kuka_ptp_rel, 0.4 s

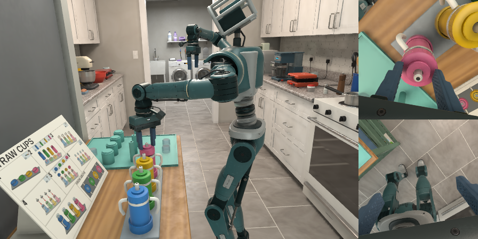R joints 127 46 -91 121 -55 99 -103, 316 -156 371, 0 0 -100, 0 -100 0, 110. L joints 91 109 -97 115 -93 84 158, 269 517 144, 0 0 -100, 48 88 0, 45. Torso joints 471. Base. Camera -205 1281 522, 38 -87 -30, -92 -39 -3

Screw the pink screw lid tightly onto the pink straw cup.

L: PTP_REL {A1 -0.03, A2 -0.02, A3 -0.03, A4 0.00, A5 -0.05, A6 -0.07, A7 0.26}
L: GRIP(19.1)
